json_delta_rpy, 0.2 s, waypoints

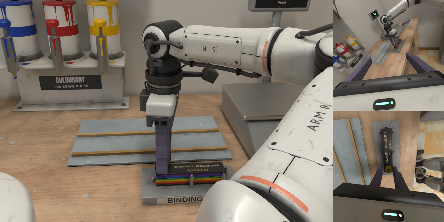R 468 -356 73, 0 0 -100, -91 42 0, 35. L 362 15 279, 39 -84 -38, -91 -29 -30, 128. Camera -45 -192 458, 85 -28 -44, -31 -95 1

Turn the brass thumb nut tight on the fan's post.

{"right": {"position": {"x": -0.2, "y": 0.1, "z": 0.3}, "rotation": {"roll": 0.0, "pitch": 0.0, "yaw": 26.1}}}
